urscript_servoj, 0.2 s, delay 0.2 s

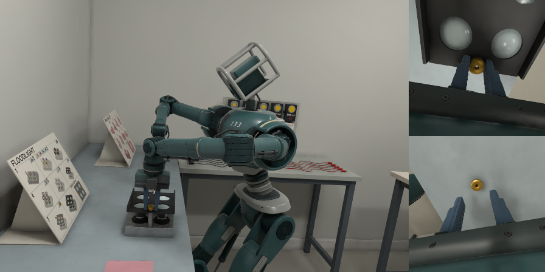R joints 107 56 -117 129 -90 74 -2, 348 -210 86, 0 1 -100, 95 -30 0, 42. L joints 100 38 -106 100 -83 79 -51, 466 154 107, -1 -2 -100, -93 35 0, 24. Torso joints 354. Base. Camera 752 1159 574, -41 -89 -20, -91 40 9
servoj([1.8639, 0.9826, -2.0355, 2.2468, -1.5783, 1.2923, -0.0345]) # right
rq_move(157) # right
servoj([1.7479, 0.6602, -1.8477, 1.7401, -1.4435, 1.3730, -0.8864]) # left
rq_move(200) # left
set_torso([0.354])
set_base([0.000, 0.000, 0.0000])

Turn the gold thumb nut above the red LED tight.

servoj([1.8655, 0.9821, -2.0343, 2.2473, -1.5761, 1.2942, -0.0341]) # right
servoj([1.7308, 0.6660, -1.8220, 1.7424, -1.4623, 1.3971, -1.7520]) # left
rq_move(207) # left
